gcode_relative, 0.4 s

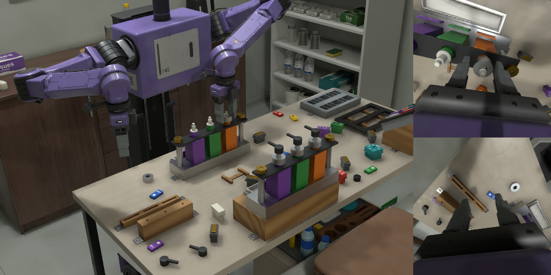R 400 -419 201, 0 0 -100, -84 54 0, 50. L 394 -10 157, 0 0 -100, -2 100 0, 47. Base. Camera 1576 -1066 926, -68 56 -47, 65 76 -5

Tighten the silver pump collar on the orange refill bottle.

T2 G91 G1 X-0.1 Y-0.2 Z-0.4 A-0.3 B-0.3 C33.9 S47.4
